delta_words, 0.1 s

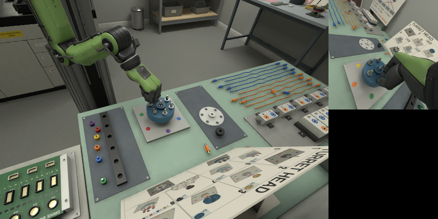R -30 413 420, 0 100 0, 85 0 -52, 3, tips 14 34 124, 16 59 125, 6 45 63, -10 43 56. Base. Camera 1365, 4 74 67, 100 -5 0

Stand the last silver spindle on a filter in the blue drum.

R up 25 near 1 tipaway 0 open 4t500497500i500503500m500499503r500500503 B500500500
